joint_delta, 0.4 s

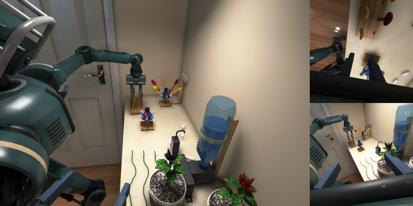R joints -10 37 71 140 -49 93 -21, 238 -285 318, 51 83 -24, 85 -52 2, 110. L joints 107 61 -105 95 103 -90 -71, 461 334 164, -6 -6 -100, 97 -23 -4, 36. Torso joints 374. Base. Camera 277 -488 619, 30 80 -52, 94 -33 4

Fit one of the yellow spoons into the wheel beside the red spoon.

L427547504430524542396500 B500500500
